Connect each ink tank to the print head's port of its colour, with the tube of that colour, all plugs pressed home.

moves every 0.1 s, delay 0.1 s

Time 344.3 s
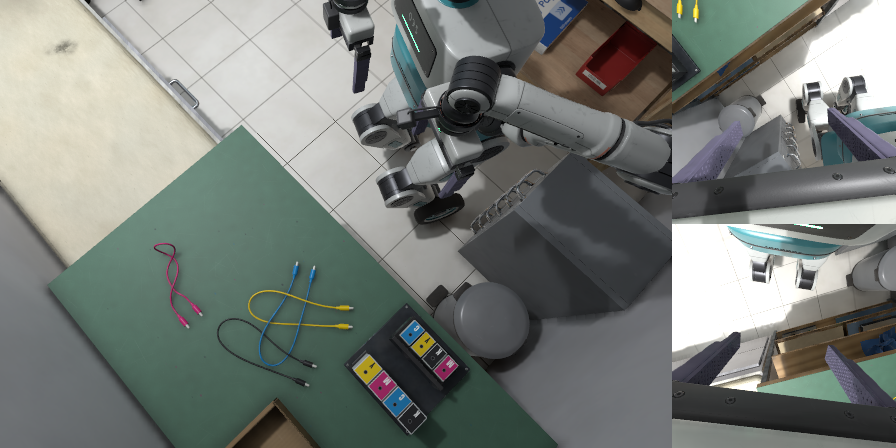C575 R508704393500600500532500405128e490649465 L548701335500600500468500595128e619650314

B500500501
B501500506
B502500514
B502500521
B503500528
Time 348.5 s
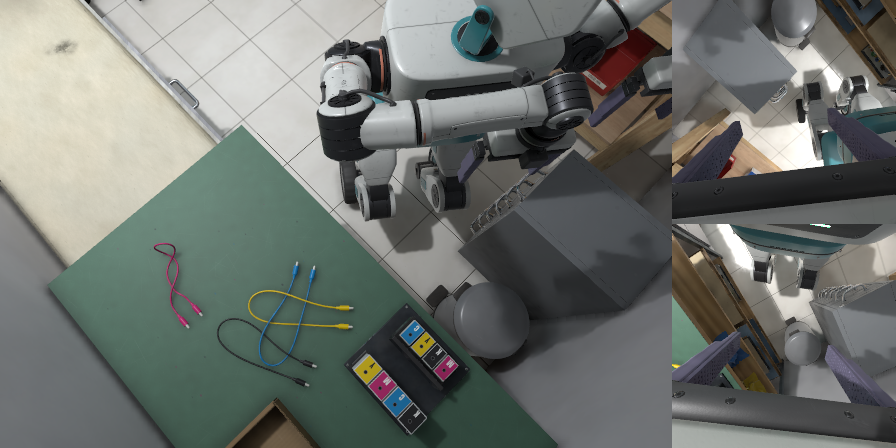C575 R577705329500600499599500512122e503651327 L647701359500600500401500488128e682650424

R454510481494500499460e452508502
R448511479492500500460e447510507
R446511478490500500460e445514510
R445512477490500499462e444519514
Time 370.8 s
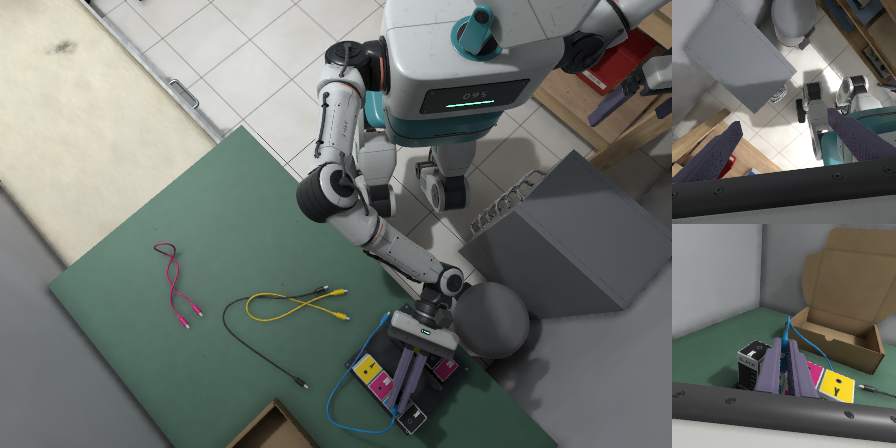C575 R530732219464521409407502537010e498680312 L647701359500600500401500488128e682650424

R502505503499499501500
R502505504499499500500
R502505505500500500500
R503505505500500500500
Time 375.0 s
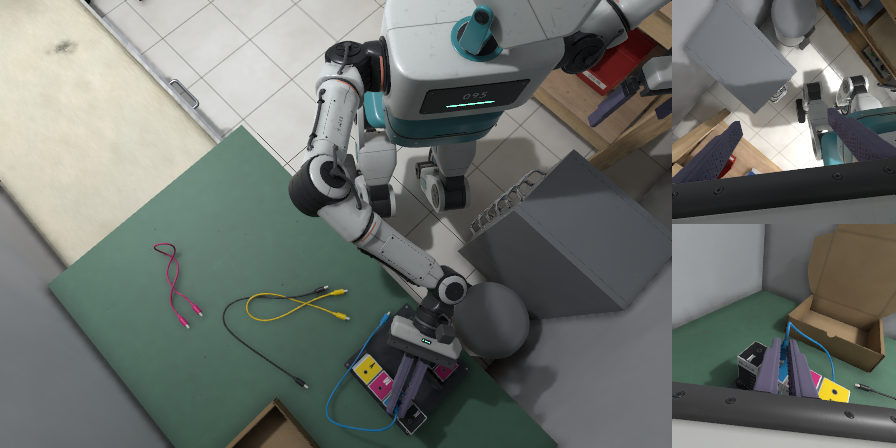C575 R530730218466531411407499536012e496677313 L647701359500600500401500488128e682650424

R501500502488500502500
R501503501
R501506500
R501506500
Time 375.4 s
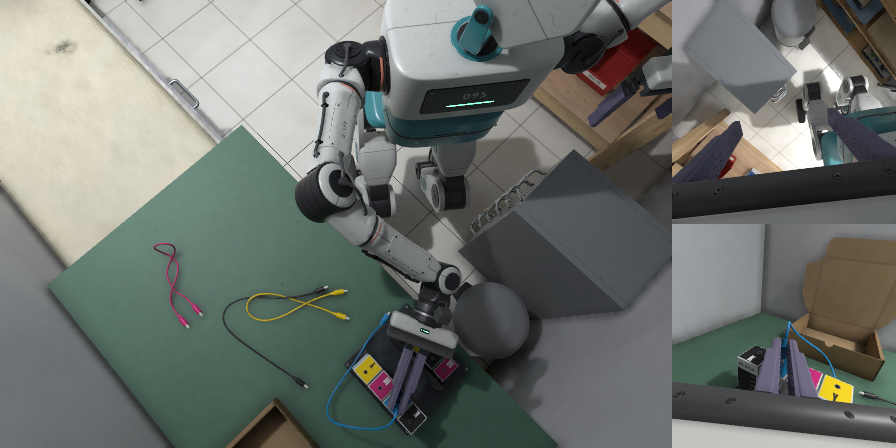C575 R530730219465517408407502536010e498680312 L647701359500600500401500488128e682650424

hold
hold
R501512501503499499500
R501519501505499499500
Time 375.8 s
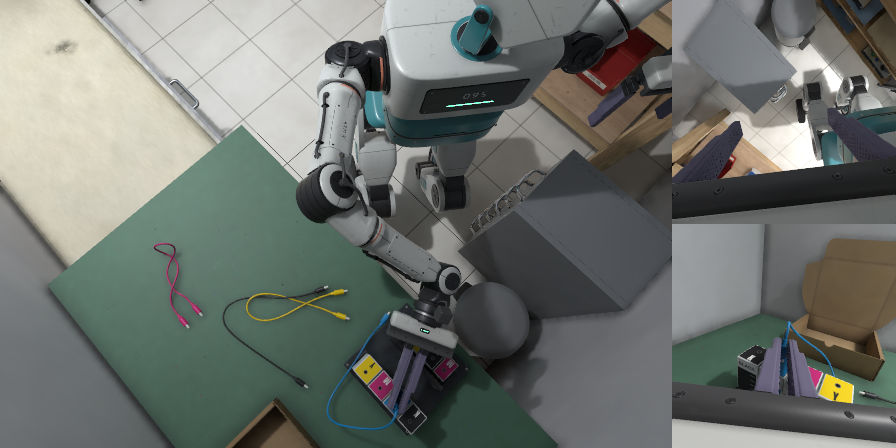C575 R530730219465516408407502536010e498680312 L647701359500600500401500488128e682650424

R502524502506500499500e502504499
R502528502507500498500
R502531502509499498500
R502533502
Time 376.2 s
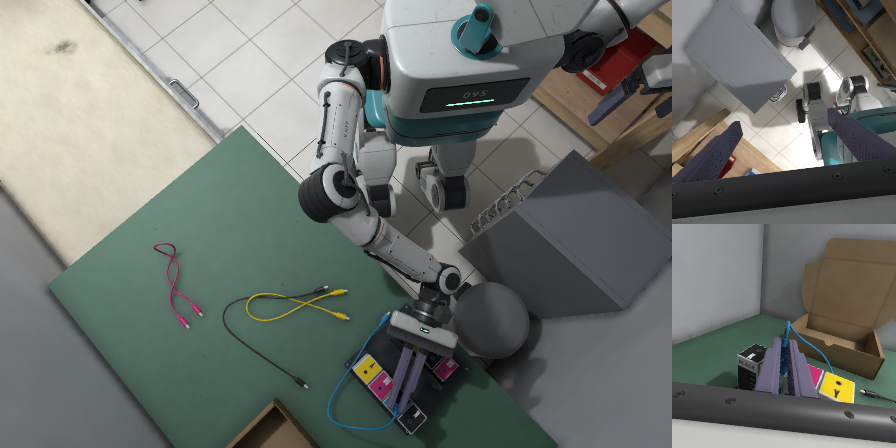C575 R530731219464515408407503537010e499681312 L647701360500600499401500488128e682650424

R501532502509499498500
R501528501
R501520501507499499500
R501511500505499499500
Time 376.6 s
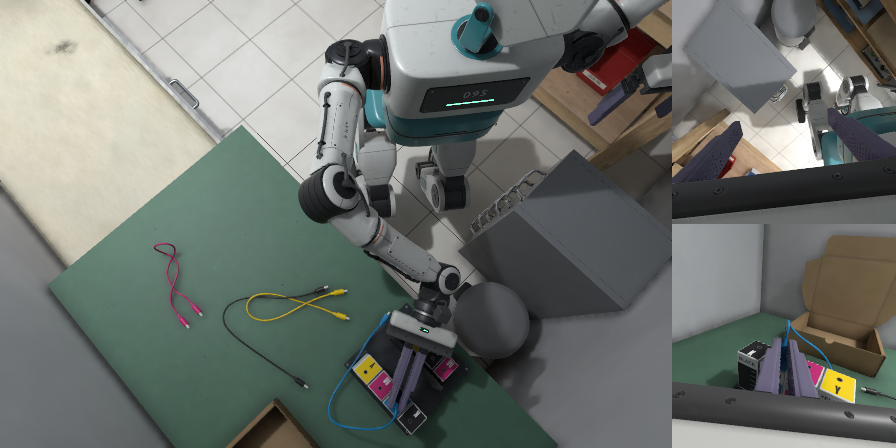C575 R530732219464516408407502536010e499682312 L647701360500600499401500488128e682650424

R501505500504499500500
R501501500502499500500
R501500500
hold
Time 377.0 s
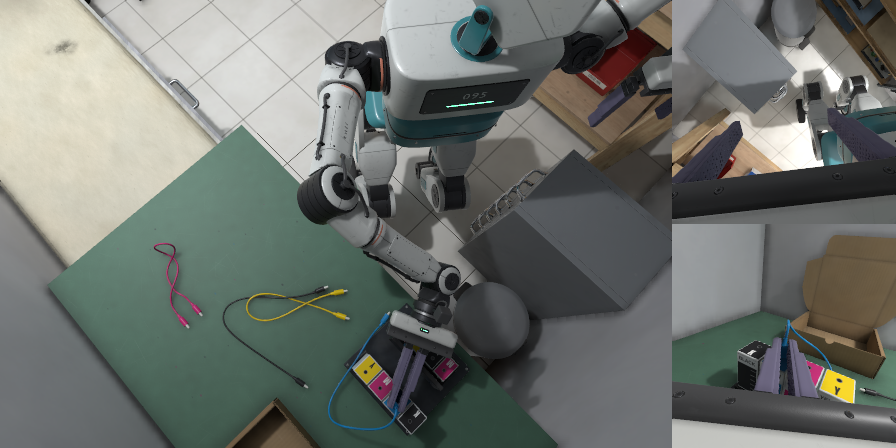C575 R530732219465516408407501536010e498681312 L647701359500600500401500488128e682650424

hold
R501500500501500499510
hold
hold
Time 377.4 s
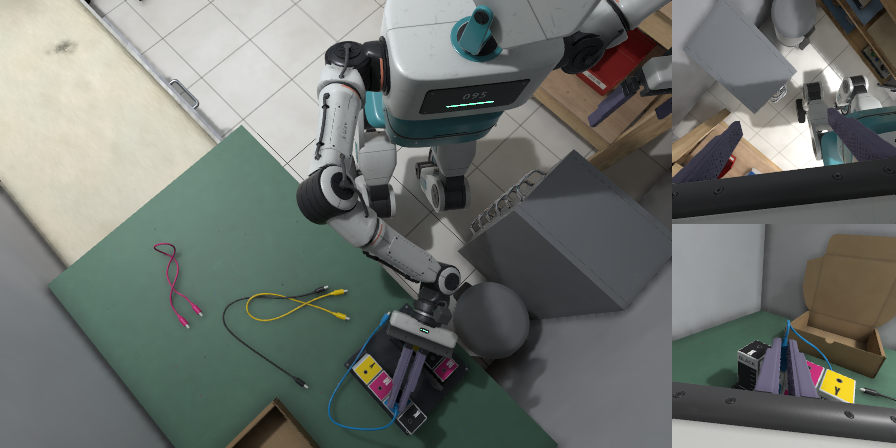C575 R530732219465517408407501536010e498681312 L647701359500600500401500488128e682650424

hold
hold
hold
R501499505
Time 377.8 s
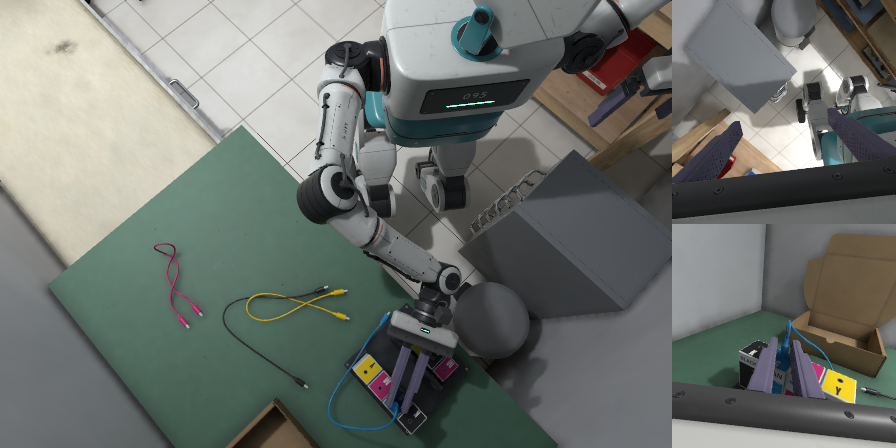C575 R531732219465518408407502536020e498681312 L647701359500600500401500488128e682650424

R504497515
R506492526502501500500e499487504
R505485535506504498500e497477508
R499481537513508495500
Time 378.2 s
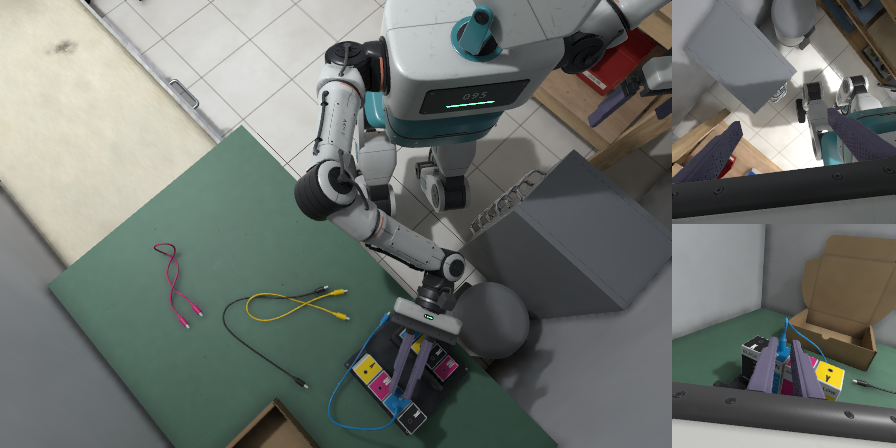C575 R533728230464522409407501538020e497675314 L647701359500600500401500488128e682650424

R490483535520513491500
R484489534524517487503
R481496532526519484500
R479502531526519481500
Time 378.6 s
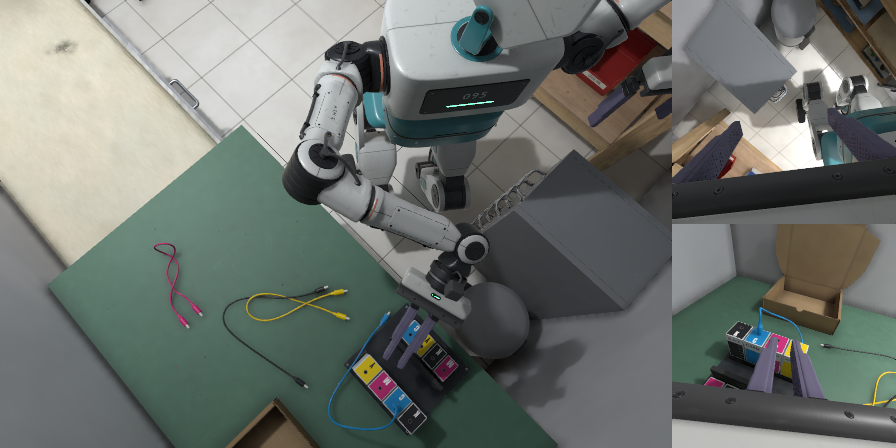C575 R528723244454552428417502555020e493668317 L647701359500600500401500488128e682650424

R478504530525519479500
R478507529523520478500
R479510529521520477500
R479512528519519476500
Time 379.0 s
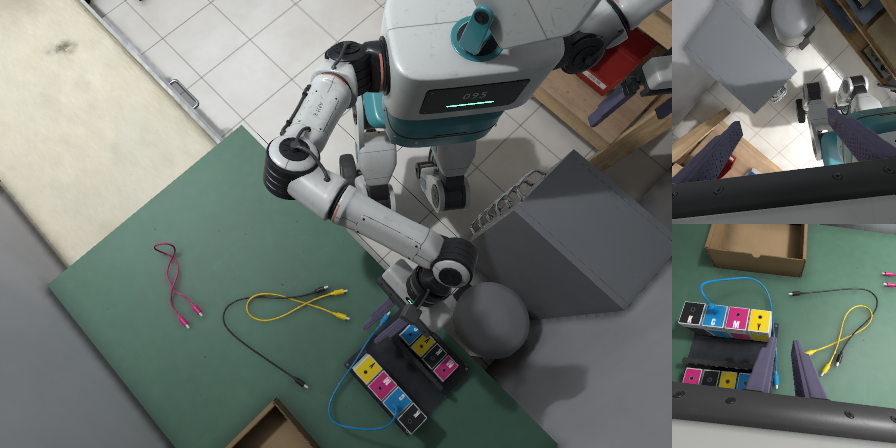C575 R517726258464589472440501580023e480670321 L647701359500600500401500488128e682650424

R480515526517519474500
R481518524514519474500
R483522523511518475500e458521520
R484525522508516478500
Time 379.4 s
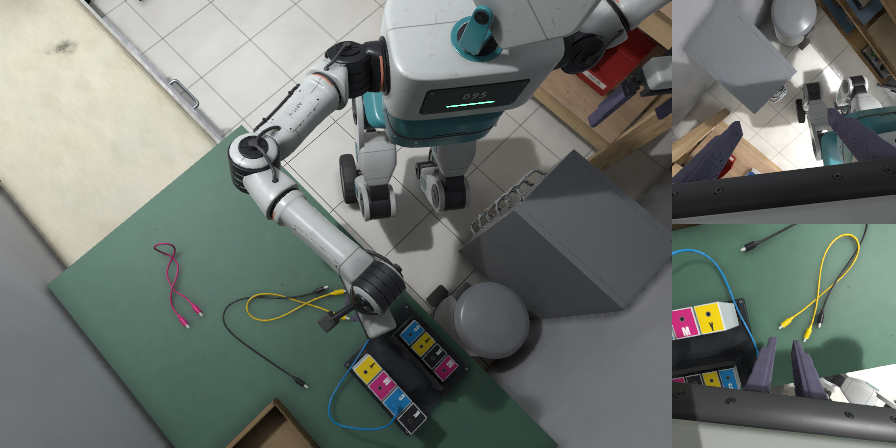C575 R509734270499600499466501594023e462679327 L647701359500600500401500488128e682650424

R485530521506513483500
R487529517504509489500
R490524512502505495500
R495515508
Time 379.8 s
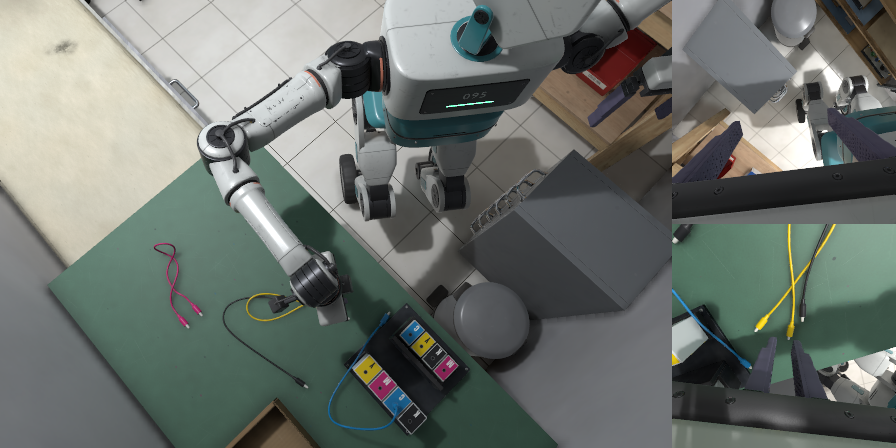C575 R504745277518598504480500598023e451687335 L647701359500600500401500488128e682650424

R498506503500500500500
hold
hold
R500500500
R500505500
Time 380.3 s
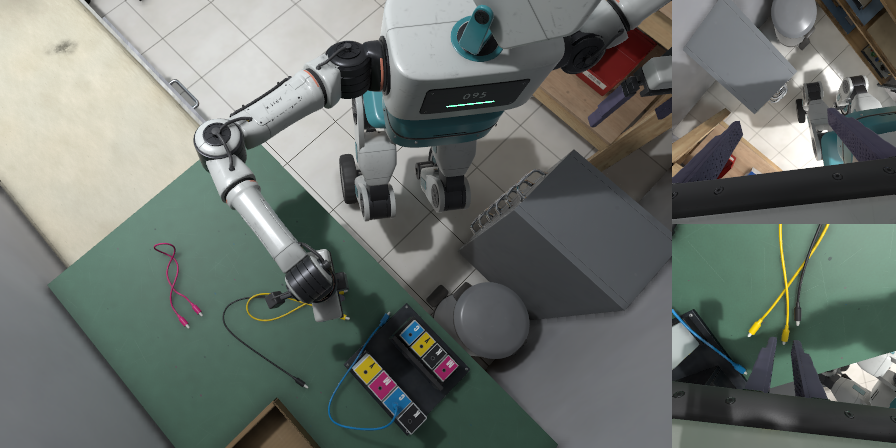C575 R503747278518598503480500598023e449689338 L647701359500600500401500488128e682650424

R499514500
R498521501
R498524501
R499521500
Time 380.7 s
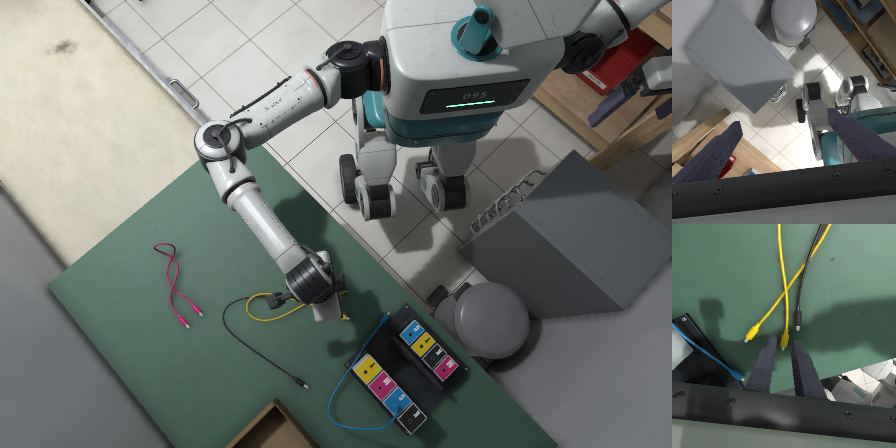C575 R502753278518598504480500598023e448691338 L647701359500600500401500488128e682650424

R500515500
R500508500
hold
R500503500500501500477
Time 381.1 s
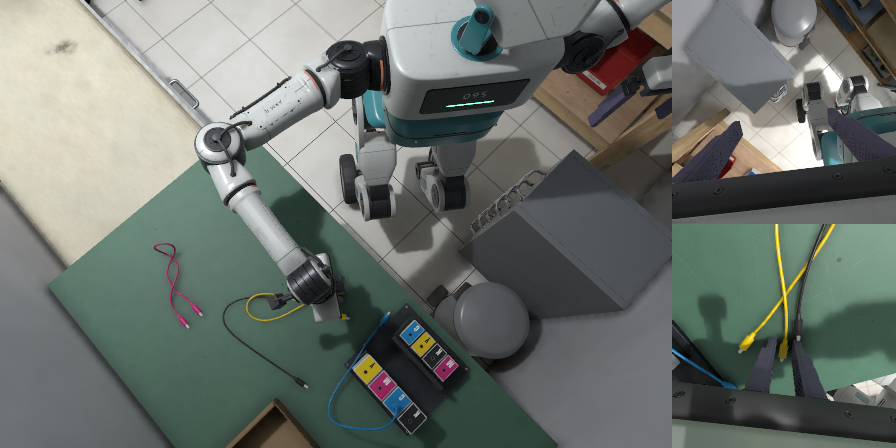C575 R502759278518598503480500598023e448693338 L647701359500600500401500488128e682650424

hold
R500503500500500500500
hold
hold
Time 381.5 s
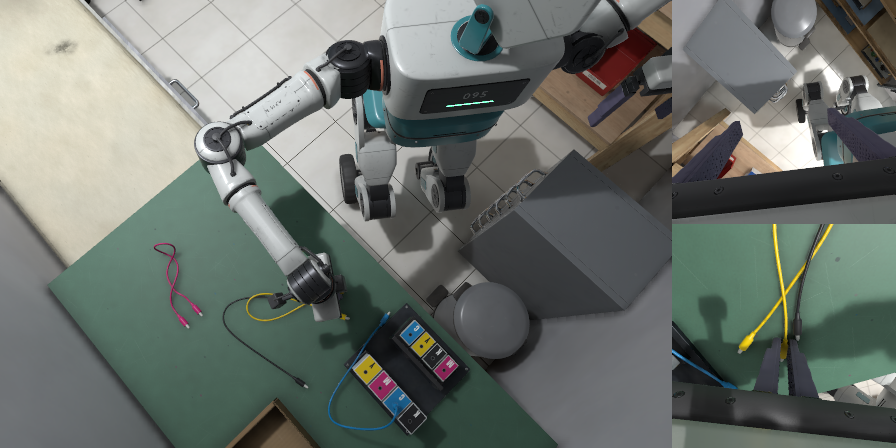C575 R502759278518598503481500598010e448693338 L647701359500600500401500488128e682650424

hold
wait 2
R501492498
R501480497500499501500
R502466493499495505500
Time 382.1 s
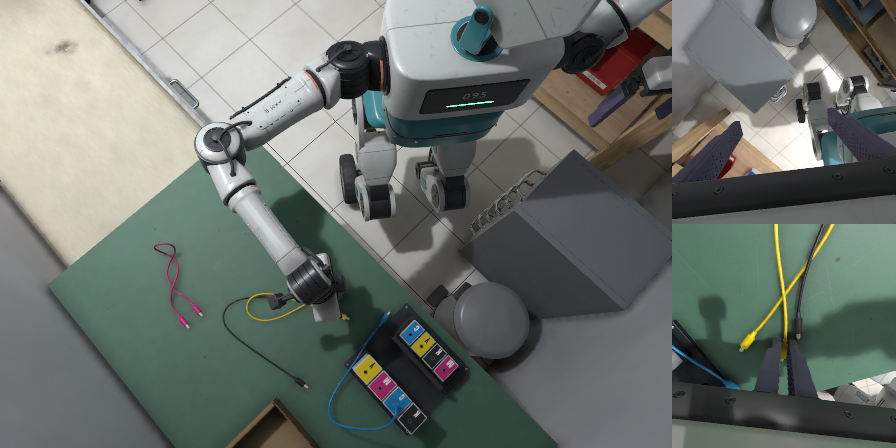C575 R502755278517598503480500598010e449691338 L647701359500600500401500488128e682650424

R504458490497489511500e519477484
R505458486494483518500e527471480
R507462482490479524500e533469479
R508467480487478526500
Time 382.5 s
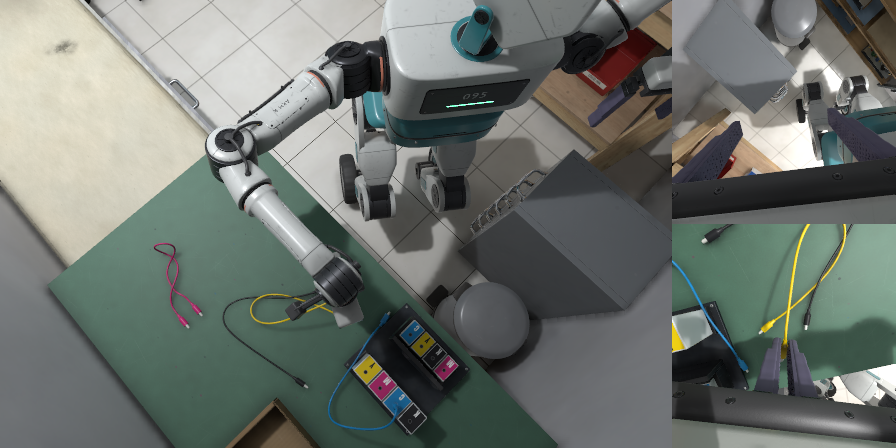C575 R504739273497600498461501592010e456683332 L647701359500600500401500488128e682650424

R510470479485479526500
R511472478482479524500
R512474478480479523500
R513477476478481522500
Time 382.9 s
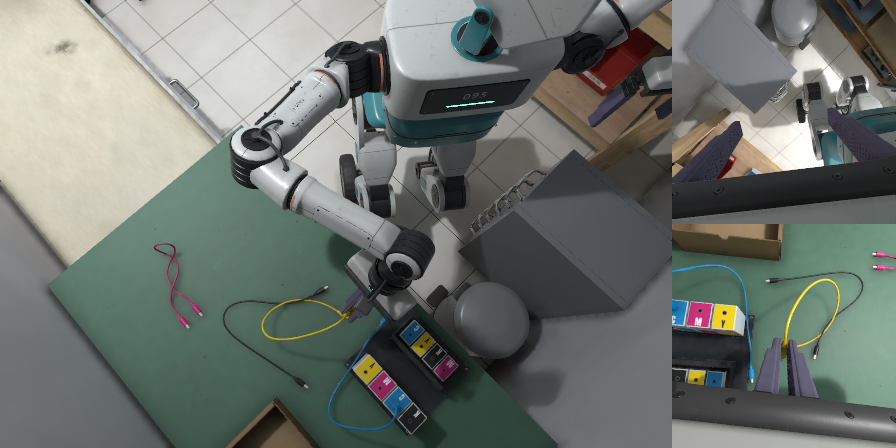C575 R509724262462585462430500571010e470671326 L647701359500600500401500488128e682650424

R514481474477484521500
R515488473475489521500
R515494471473495520500
R512502468474498518500e538506482
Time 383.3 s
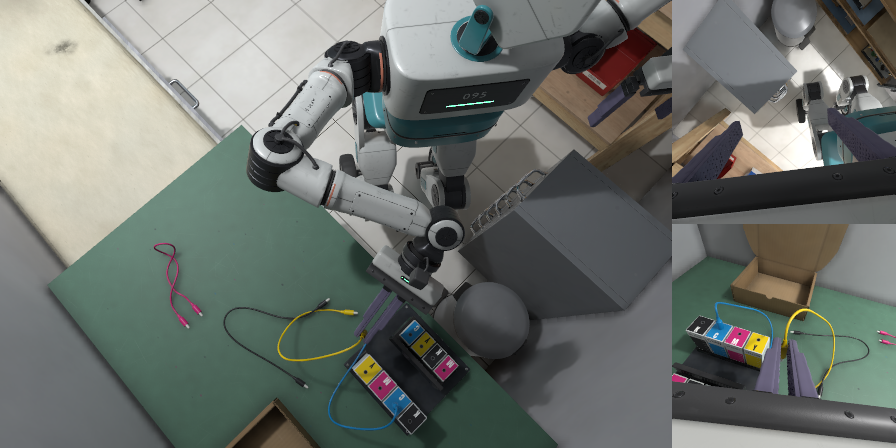C575 R515719252450554432419499559010e477668323 L647701359500600500401500488128e682650424

R508508466478499515500
R501513468486499509500
R494517474494499504500
R493517485
